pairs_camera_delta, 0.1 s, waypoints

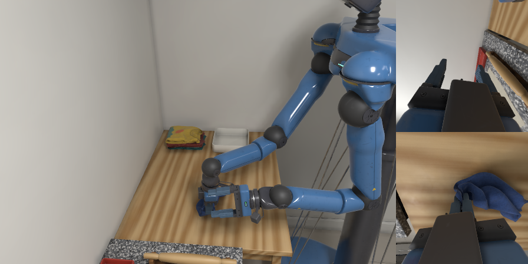R 43 322 1286, -3 84 54, -9 -54 84, 8. L 51 240 1046, -99 12 10, 15 95 28, 71. Base. Camera 937, -5 -88 -48

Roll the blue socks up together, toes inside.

R: position x=-3 y=-34 z=-3 rotation rx=-2.0 ry=+0.4 rz=+0.2 grip=-4 | L: position x=+6 y=-2 z=+5 rotation rx=-3.5 ry=+0.5 rz=+0.4 | base forward=+0 left=+0 turn_left=+0.0
